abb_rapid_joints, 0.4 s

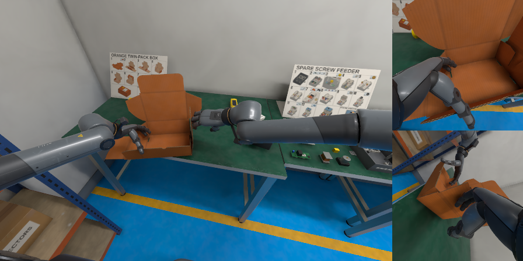R joints 92 54 -103 107 61 -4 1, 607 54 928, 49 24 -84, -5 97 24, 56, tips 17 10 123, 27 83 125, 6 83 125, -16 84 121. L joints 3 85 -19 120 69 -40 68, 536 311 864, 0 -54 -84, -94 -28 18, 96, tips 18 28 114, 30 -116 116, 6 -118 117, -21 -135 100. Torso joints 592. Base. Head 9 43. Camera 130 12 1353, 72 12 -68, 16 -99 0
T_ROB_R: MoveAbsJ [92.2,53.6,-103.5,106.7,60.5,-4.3,1.0], vmax, fine, tool0;
T_ROB_R: g_MoveTo 56.2;
T_ROB_R: Set_thumb [16.9,10.1,123.1];
T_ROB_R: Set_index [26.8,82.9,124.6];
T_ROB_R: Set_middle [5.6,82.7,124.6];
T_ROB_R: Set_ring [-15.9,83.6,121.0];
T_ROB_L: MoveAbsJ [2.6,85.1,-18.9,120.5,69.0,-40.4,67.9], vmax, fine, tool0;
T_ROB_L: g_MoveTo 96.0;
T_ROB_L: Set_thumb [18.2,27.9,113.7];
T_ROB_L: Set_index [30.2,-116.0,116.4];
T_ROB_L: Set_middle [5.6,-117.5,117.0];
T_ROB_L: Set_ring [-20.9,-134.8,100.5];
Set_torso [592.4];
Set_base [0.0,0.0,0.0];
Set_head [9.1,43.0];

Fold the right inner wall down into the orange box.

T_ROB_R: MoveAbsJ [114.8,36.2,-134.1,91.0,62.4,28.2,19.1], vmax, fine, tool0;
T_ROB_R: g_MoveTo 56.1;
T_ROB_R: Set_thumb [17.0,10.1,123.1];
T_ROB_R: Set_index [26.9,82.5,124.5];
T_ROB_R: Set_ring [-16.3,83.8,121.0];
T_ROB_L: MoveAbsJ [3.5,84.2,-19.7,119.7,70.4,-40.6,66.5], vmax, fine, tool0;
T_ROB_L: g_MoveTo 95.6;
T_ROB_L: Set_thumb [16.7,25.6,114.5];
T_ROB_L: Set_index [30.4,-116.7,116.4];
T_ROB_L: Set_middle [5.6,-119.1,116.8];
T_ROB_L: Set_ring [-20.9,-129.1,104.9];
Set_torso [591.6];
Set_head [9.3,42.9];
